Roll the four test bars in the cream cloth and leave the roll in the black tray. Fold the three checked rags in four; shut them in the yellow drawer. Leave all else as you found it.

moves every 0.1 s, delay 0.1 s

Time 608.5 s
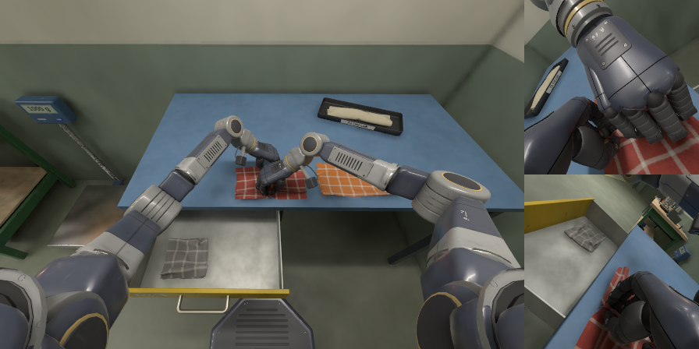C552 R508647345496600500401496490004t516543619i521561623m504563623r487563622l472565609e593586301 L506647369504600500401504490003t517457620i521441623m504438624r487439622l473437609e439602303 E500552

Rt500504499i500496499r500498500l500498500 Lt500494499i500506499m500503500r500502500l500502500
R500500499499500501500t501505499i500495499m500497500r500498500l500498500 L499501499i500507498m500503499r500502500l500502500
Ri500494499r500498500l500498500 Lt501493498m500504499r500502500l500502500
R500500499500500501500r500498500 L499501499500500499500t501492497i500508498m500504499r500502500l500502500
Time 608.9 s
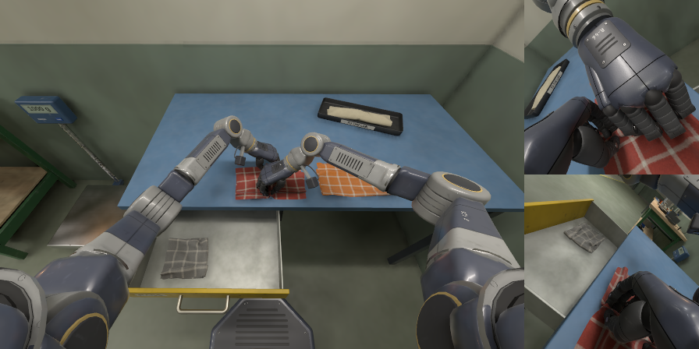C552 R508647345495600499401495490001t516545620i521560623m504561624r487560622l472562609e593586300 L505647369505600500401505489002t516457621i521441624m504440624r487442622l473440609e438603303 E500552

Rt500506498i499493498m500496499r500498500l500498500
R500501499500500501500r500498500l500498500 L499501499501500499500i499509498m500504499r500502500l500501500
Lt500491497i499509497l500501500
Rt501507497i500493498 Li499509497m500504499l500502500
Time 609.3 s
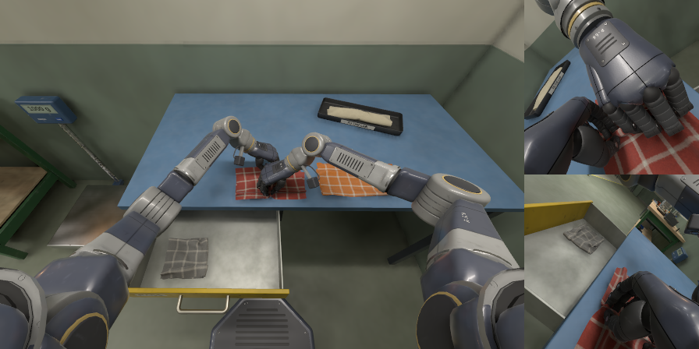C552 R508647345494600499401494490000t516544620i521560624m504560624r487558622l472560609e593587300 L505647369507600501401507489001t517457621i521441625m504441624r487444622l473442609e438603302 E500552

Rl500499500 Li500510497m500504499r500501500
Rr500499500 Lt501490496m500505498r500501500
Rm500496499 Lr500502500l500501500
Lt501489496
hold
Rt501508497i500492498r500499499
R500500499 Li499511496l500501500
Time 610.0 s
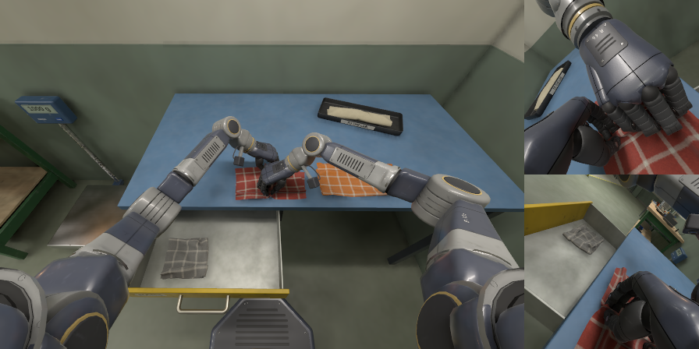C552 R508647345493600499401493490000t516544620i521559624m504559624r487557622l472558609e593587300 L505646369507600501401507489000t517457622i521442625m504442624r487447622l472444609e438603302 E500552

R500498499 L500500498m501505498
R500496499r500498500l500499500 L500497498
R500493499t501509497m500496499 L499494499
R499490499 L499491499
R499489499l500499500 L500488498
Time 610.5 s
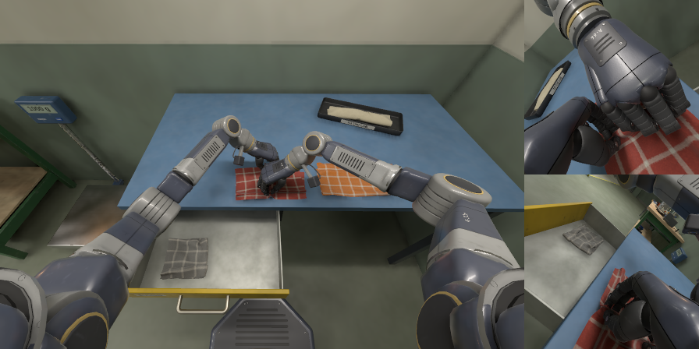C552 R508645345494600499401493490000t516544621i521559625m504559624r487556622l472558609e593586300 L505645368507600501401507490000t517457622i521442625m504442624r487447622l472445609e437603302 E500552

R499488498t501510496i499491497m501495498 L500487499
R500486498r500498500e502490503 L500486499
R500484499500501499500l500499500 L500484499500501500500
R499482499 L500481499500501501500
